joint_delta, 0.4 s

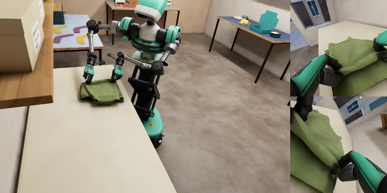R joints 73 83 -96 115 -145 23 -159, 490 -325 877, 34 -21 -92, 77 62 14, 0, tips 26 46 122, 21 62 126, 5 48 121, -10 43 56, -22 42 51. L joints 54 -5 -91 95 6 -107 134, 371 -174 874, 27 -32 -91, -80 -60 -3, 2, tips 18 -41 123, 26 -58 126, 6 -58 125, -10 -43 56, -22 -41 51. Torso joints 289. Base. Camera 1709 512 1748, -80 -23 -56, -34 94 9

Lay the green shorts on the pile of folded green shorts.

R498513503525488514513500t496534478i498473488m500490493r500500500l500500500 L504508492528511483512498t503461476i493524488m499521488r500500500l500500500 B500500500
